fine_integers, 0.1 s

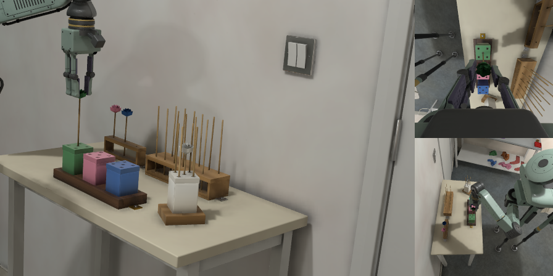R 564 98 240, 2 1 -100, 100 1 2, 31. Base. Camera -317 -1263 520, 68 69 -23, 72 -68 8
56384,9792,24007,21961,22265,330,3108,0,0,0

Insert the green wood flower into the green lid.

56391,9796,23720,21954,22273,323,2742,-23,12,1
